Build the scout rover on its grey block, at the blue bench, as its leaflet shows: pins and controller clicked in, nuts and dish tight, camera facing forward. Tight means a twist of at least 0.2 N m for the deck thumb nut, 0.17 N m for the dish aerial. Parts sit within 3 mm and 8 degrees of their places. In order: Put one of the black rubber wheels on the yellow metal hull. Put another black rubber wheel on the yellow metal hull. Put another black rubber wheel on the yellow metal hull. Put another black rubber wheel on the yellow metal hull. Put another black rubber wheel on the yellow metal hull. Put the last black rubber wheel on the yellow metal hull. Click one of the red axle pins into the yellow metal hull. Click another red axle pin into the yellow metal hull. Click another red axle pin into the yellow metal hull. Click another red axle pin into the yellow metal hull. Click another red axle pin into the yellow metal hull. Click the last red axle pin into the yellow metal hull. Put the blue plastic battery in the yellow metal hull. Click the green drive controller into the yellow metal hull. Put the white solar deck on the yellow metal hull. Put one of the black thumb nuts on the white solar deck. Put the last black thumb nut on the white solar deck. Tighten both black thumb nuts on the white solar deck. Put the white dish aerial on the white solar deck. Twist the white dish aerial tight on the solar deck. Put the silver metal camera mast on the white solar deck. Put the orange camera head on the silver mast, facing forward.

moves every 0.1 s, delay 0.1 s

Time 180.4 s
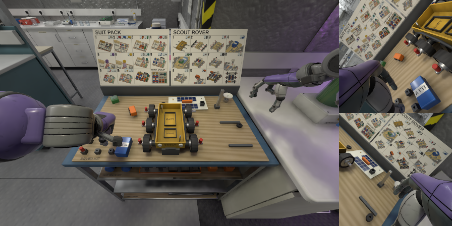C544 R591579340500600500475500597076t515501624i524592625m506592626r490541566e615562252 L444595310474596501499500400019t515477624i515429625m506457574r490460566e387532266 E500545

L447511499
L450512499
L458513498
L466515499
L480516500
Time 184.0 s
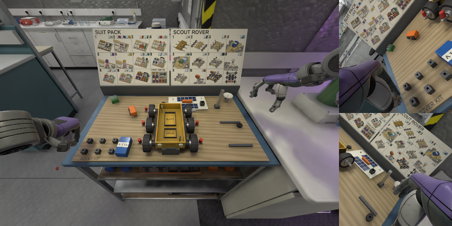C544 R591578340500600500475500597076t515501624i524592625m506592626r490541566e615562252 L416597309474597499500499400000t515461623i517449623m506456565r490459557e375535233 E500545

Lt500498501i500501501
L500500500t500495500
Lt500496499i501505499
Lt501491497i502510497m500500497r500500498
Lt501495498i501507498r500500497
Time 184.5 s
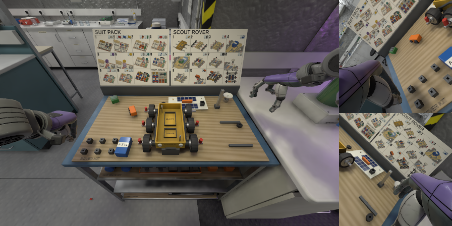C544 R591578340500600500475500597076t515501624i524592625m506592626r490541566e615562252 L416593309474597499500499400000t515460625i516448626m506456574r490460566e375535233 E500545

hold
L499493499t500501500i499497501r500500499
L498485498t500514500i498482502m500500502r500500502
L493479493t500524500i498472500m500500503r500500503
L487476488t500523500i499473500
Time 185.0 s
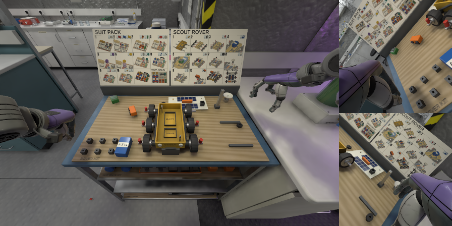C544 R591578340500600500475500597076t515501624i524592625m506592626r490541566e615562252 L416591309474597499500499400000t515461625i517448626m506456571r490460563e375534232 E500545

L484478484
L482483481i500494498
L484488483
L488492488
L493495494
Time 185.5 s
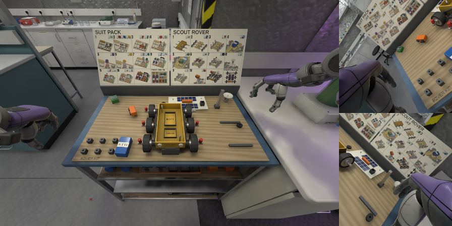C544 R591578340500600500475500597076t515501624i524592625m506592626r490541566e615562252 L408580301474597500500499400033t515486625i515421625m506457574r490460566e374536217 E500545

hold
hold
hold
E505499
E524499
E553497
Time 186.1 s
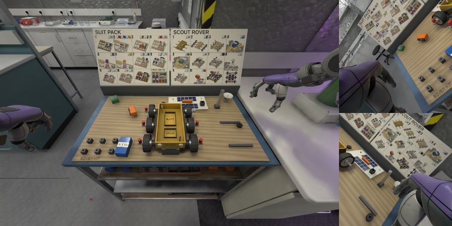C544 R591578339500600500475500597076t515501624i524592625m506592626r490541566e615562252 L407578300474597499500499400033t515486625i515421625m506457574r490460566e374536215 E500545

E586496
E616495
E638494
E650493
E653493
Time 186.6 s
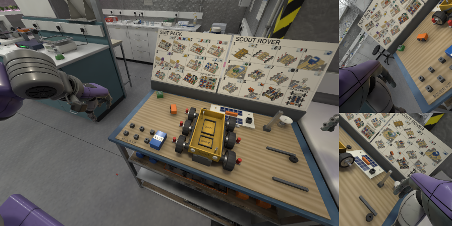C543 R631579288500600500520500598076t515501624i524592625m506592626r490541566e615562199 L447579333476597511456499410033t515486625i515421625m506457574r490460566e382537271 E526544

E645493
E625494
E597495
E562497
hold
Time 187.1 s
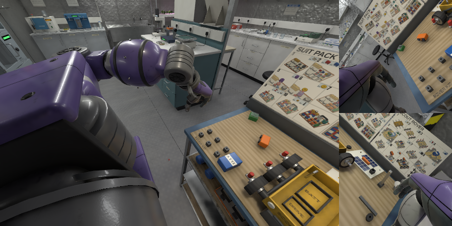C541 R638580185500600500580500559076t515501624i524592625m506592626r490541566e566563130 L532580341490597524407499463033t515486625i515421625m506457574r490460566e441538339 E568542

hold
hold
hold
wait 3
E490501
E468502
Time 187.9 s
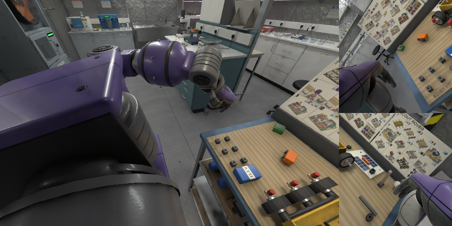C541 R633580170500600500586500550076t515501624i524592625m506592626r490541566e555563123 L545580337492597525404499473033t515486625i515421625m506457574r490460566e454538345 E575541

E437503
E405504
E377505
E357506
E347507
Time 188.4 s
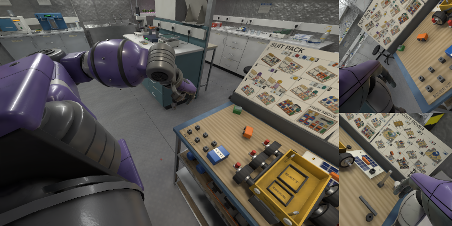C542 R644579218500600500564500576076t515501624i524592625m506592626r490541566e587563148 L505579346484597521418499442033t515486625i515421625m506457574r490460566e417537323 E555542

E346507
E358507
E380506
E412504
E448502
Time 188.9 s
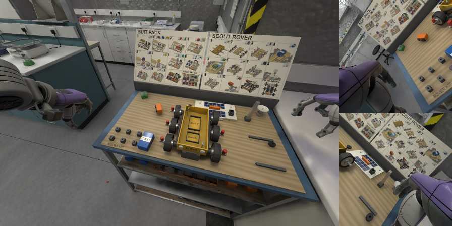C544 R610579321500600500493500600076t515501624i524592625m506592626r490541566e618562231 L421579315474597504482499402033t515486625i515421625m506457574r490460566e374537238 E510544

hold
hold
hold
hold
hold
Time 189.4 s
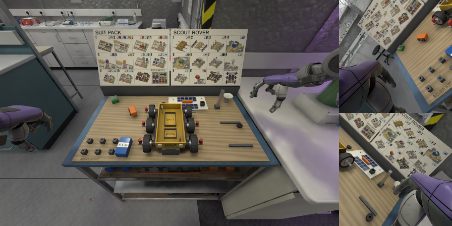C544 R591578340500600500475500597076t515501624i524592625m506592626r490541566e615562252 L406578300474597499500499400033t515486625i515421625m506457574r490460566e374536215 E500545

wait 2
B500501500
B500503500
B500506500
B500508500
B500510500
B500513500
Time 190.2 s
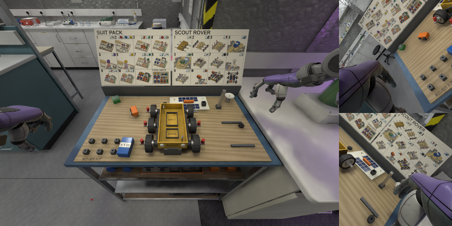C544 R591578340500600500475500597076t515501624i524592625m506592626r490541566e616562252 L406578300474597499500499400033t515486625i515421625m506457574r490460566e375536215 E500545

B500515500
B500517500
B500519500
B500522501
B500523501
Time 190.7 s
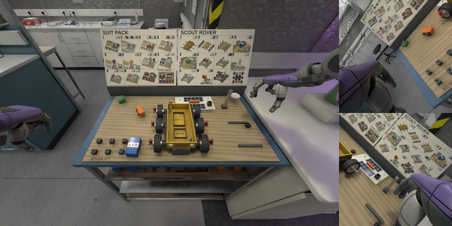C544 R591578340500600500475500597076t515501624i524592625m506592626r490541566e616562252 L406578300474597499500499400033t515486625i515421625m506457574r490460566e375536215 E500545

B500526500
B500527500
B500529500
B500531500
B500532500
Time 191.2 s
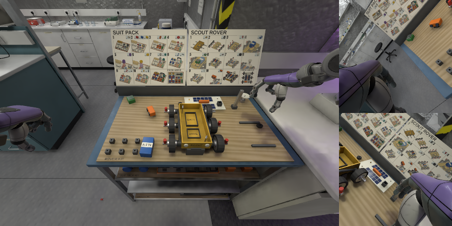C544 R591578340500600500475500597076t515501624i524592625m506592626r490541566e617562252 L406578300474597499500499400033t515486625i515421625m506457574r490460566e376536215 E500545

B500534501
B500535501
B500536500
B500537500
B500539500
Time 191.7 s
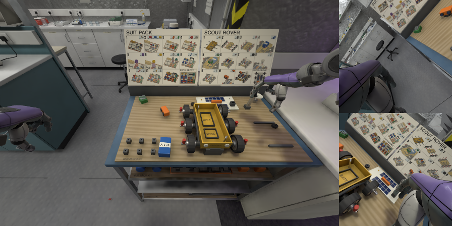C544 R591578340500600500475500597076t515501624i524592625m506592626r490541566e617562252 L406578300474597499500499400033t515486625i515421625m506457574r490460566e376536215 E500545

B500539501
B500540501
B500540500
B500540500
B500542500
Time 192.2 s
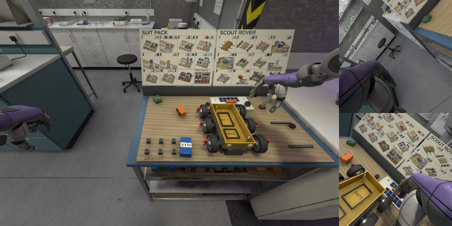C544 R591578340500600500475500597076t515501624i524592625m506592626r490541566e618562252 L406578300474597499500499400033t515486625i515421625m506457574r490460566e377536215 E500545

B500542501
B500542500
B500542500
B500541500
B500541501
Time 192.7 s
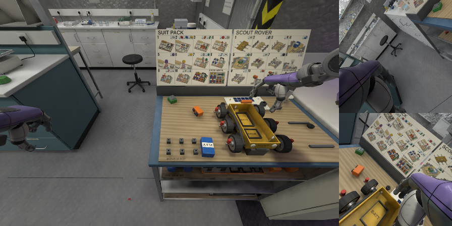C544 R591578340500600500475500597076t515501624i524592625m506592626r490541566e618562252 L406578300474597499500499400033t515486625i515421625m506457574r490460566e377536215 E500545

B500540501
B500540500
B500539500
B500539500
B500537501
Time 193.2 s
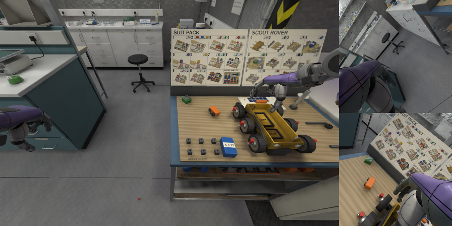C544 R591578340500600500475500597076t515501624i524592625m506592626r490541566e617562252 L406578300474597499500499400033t515486625i515421625m506457574r490460566e377536215 E500545

B500536501
B500535500
B500534500
B500532500
B500530501
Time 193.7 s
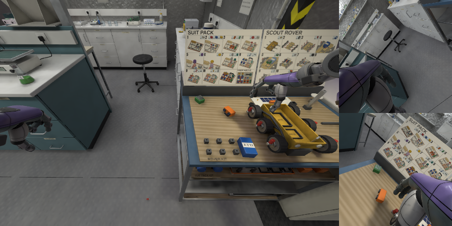C544 R591578340500600500475500597076t515501624i524592625m506592626r490541566e615562252 L406578300474597499500499400033t515486625i515421625m506457574r490460566e375536215 E500545

B500528500
B500526500
B500525500
B500523501
B500521500
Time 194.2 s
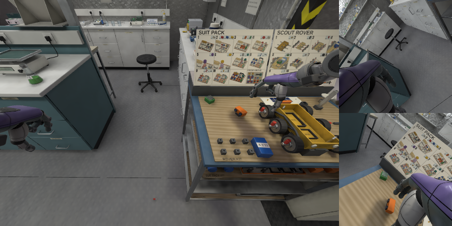C544 R591578340500600500475500597076t515501624i524592625m506592626r490541566e617562252 L406578300474597499500499400033t515486625i515421625m506457574r490460566e376536215 E500545

B500519500
B500517500
B500514500
B500512500
B500510500
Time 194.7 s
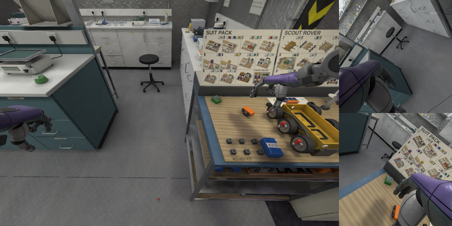C544 R591578340500600500475500597076t515501624i524592625m506592626r490541566e616562252 L406578300474597499500499400033t515486625i515421625m506457574r490460566e375536215 E500545

B500508500
B500506500
hold
B500501500
B501503500
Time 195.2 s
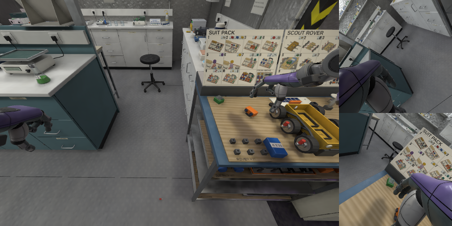C544 R591578340500600500475500597076t515501624i524592625m506592626r490541566e616562252 L406578300474597499500499400033t515486625i515421625m506457574r490460566e375536215 E500545

B502507500
L498501500 B503511500
B504514501
B505517501
B506521500
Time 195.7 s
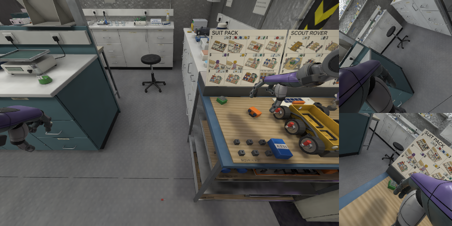C544 R591578340500600500475500597076t515501624i524592625m506592626r490541566e616562252 L406578300474597499500499400033t515486625i515421625m506457574r490460566e375537214 E500545

B508524500
B509528500
B509530501
B509531501
B510533501
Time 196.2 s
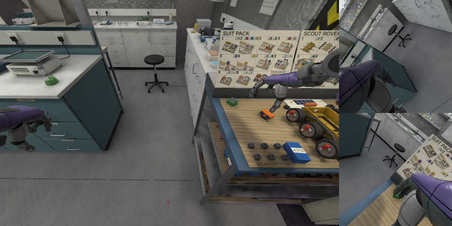C544 R591578340500600500475500597076t515501624i524592625m506592626r490541566e615562252 L406579299474597499500499400033t515486625i515421625m506457574r490460566e375536214 E500545

B511536500
B512538500
B512539500
B512540501
B512539501
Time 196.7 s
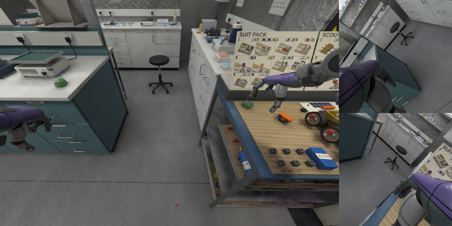C544 R591578340500600500475500597076t515501624i524592625m506592626r490541566e618562251 L406579299474597499500499400033t515486625i515421625m506457574r490460566e377536214 E500545

B512539501
B512539501
B512539501
B512538500
B511536500
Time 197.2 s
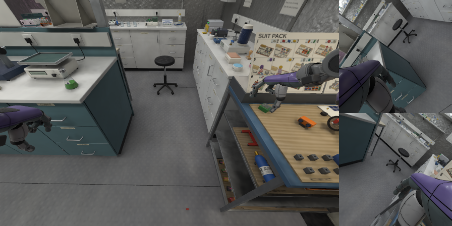C544 R591578340500600500475500597076t515501624i524592625m506592626r490541566e618562251 L406579299474597499500499400033t515486625i515421625m506457574r490460566e377536214 E500545

B510535500
B510533501
B509531501
B508528501
B508525500
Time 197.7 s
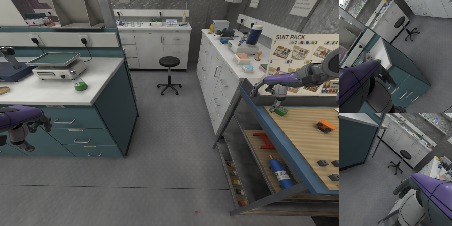C544 R591578340500600500475500597076t515501624i524592625m506592626r490541566e617562252 L406579300474597499500499400033t515486625i515421625m506457574r490460566e376536214 E500545

B507522500
B506519500
B505515500
B504511500
B502508500
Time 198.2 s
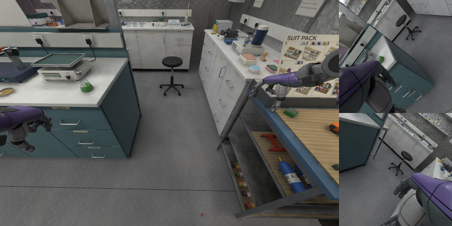C544 R591578340500600500475500597076t515501624i524592625m506592626r490541566e616562252 L406579300474597499500499400033t515486625i515421625m506457574r490460566e375536214 E500545

hold
hold
hold
hold
hold
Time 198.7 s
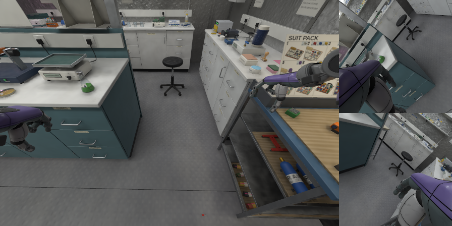C544 R591578340500600500475500597076t515501624i524592625m506592626r490541566e615562252 L406578300474597499500499400033t515486625i515421625m506457574r490460566e374537214 E500545

hold
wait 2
Ri499501500m500499500
Rt500497500i498504500m499487497
Rt500492500i495509500m499465482
Rt500488499i493511498m500457463
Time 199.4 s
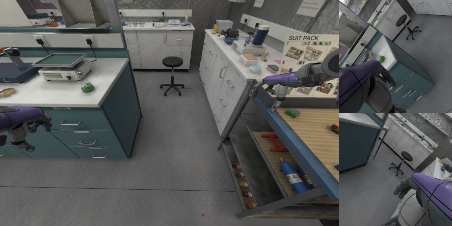C544 R591578340500600500475500597076t515501624i523593625m506592626r490541566e615562252 L406578300474597499500499400033t515486625i515421625m506457574r490460566e375536214 E500545

Rt500490499i493509498m501467454
hold
hold
hold
Ri500499500m500500499
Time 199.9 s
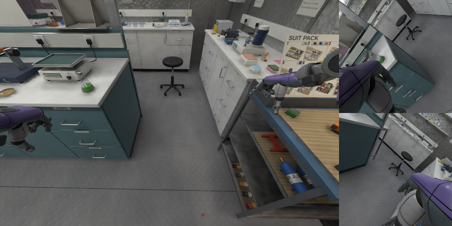C544 R591578340500600500475500597072t515488623i515606623m506544576r490541566e615562252 L406578300474597499500499400033t515486625i515421625m506457574r490460566e375537214 E500545

R499504498t500505501i500494502 L501505499
R497512494499501500500t500510502i500489502 L504513497499500499500
R494522488t500512501i500485500 L507523495
R492530484498502500500t500511499i500488496 L510532494498500498500
R490537480498502500500t500510494i500490490 L512541492497500497500
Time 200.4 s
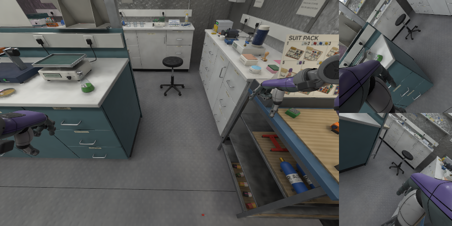C544 R590583337500600499476501597057t515497625i515594626m506544575r490541566e616563249 L408584298475597498500498400033t515486625i515421625m506456574r490460566e375536214 E500545

R488542478497503500500t500510488i501489484 L514547491497499497500
R487546475497503499500t501511484i502489487 L515550490497499497500
R487548475497503499500t501510487i502490492 L516551490498500497500
R488548475497503500500t501512493i501490498 L515551490498500496500
R487548475497503500500t501511497i500494499 L516552489497500496500
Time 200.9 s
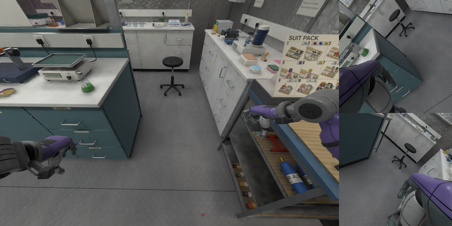C544 R584605325501600494481506598030t516515609i517576608m506544575r490541566e618568237 L415608294480598493501493400033t515486625i515421625m506456574r490460566e374536221 E500545

R487548474497503500500t500505499i500495500 L515552489497500497500
R488546475497502500500i500497500 L515550490497500497500
R488546475497502500500t500499500 L515550490497500497500
R487547475497503500500t500501500i500499500 L515550490497499497500
R487547475497503499500t501502500 L515551490497499496500
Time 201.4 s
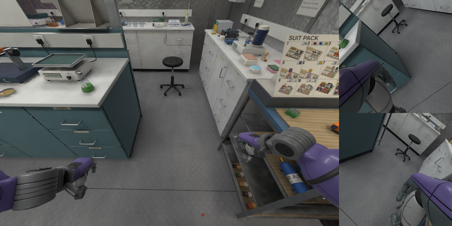C544 R577631312501599489485511598017t516523606i517568608m506543575r490541566e615575227 L423635288486598487500487401033t515486625i515421625m506456574r490460566e376542238 E500545

R487546476497503499500t501504499i501495498m500500499r500500499 L515550490497500496500
R487547475497503499500t500502500i500499500r500499500 L516551490497500497500
R488547475497503500500t500503499i500497499 L515551490497500497500
R488547475498503500500t500501501i500502501r500500501 L515550490497500497500e520533519
R487547475498503499500m500500501 L515550490498499497500e522533517
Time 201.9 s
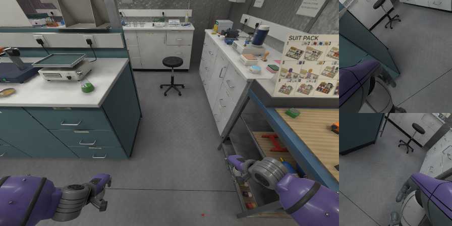C544 R570655298501599483491517598013t517527606i517565607m506543574r490540566e607586218 L432663282492598481500481402033t515486625i515421625m506456574r490460566e384558252 E500545

R487548474497503499500 L516551490498499497500
R488547475497502499500t500499500 L515550490497500496500
R488546475497502500500 L514545492497500497500
R487546475498503500500 L512540492498500498500e523528503
R488542478498503499500 L509531494499499498500e519522501
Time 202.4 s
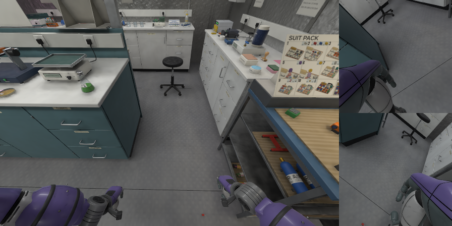C544 R564681285500597478496522597013t517527607i518567608m506543575r490540566e595596211 L440689277497597476499476403033t515486625i515421625m506456574r490460566e397576257 E500545

R490538480498502499500 L507524495499499498500e515517499
R492529485499502500500 L505515498
R494522488499502500500
R497514492 L500501499
R499506497
